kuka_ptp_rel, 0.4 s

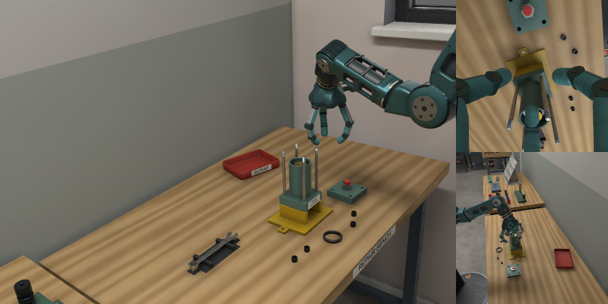R joints -22 17 94 -26 -81 -141, 507 126 216, 0 0 -100, -94 33 0, 54, tips 0 -36 152, 31 18 152, -31 18 152. Torso joints 845. Base. Camera -562 748 729, 87 -28 -41, -33 -94 -7

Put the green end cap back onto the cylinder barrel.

PTP_REL {A1 11.32, A2 -2.60, A3 -11.41, A4 10.58, A5 20.25, A6 -14.90}
GRIP(54.8)
SET_middle({middle_x -1.0, middle_y 0.0, middle_z -0.8})
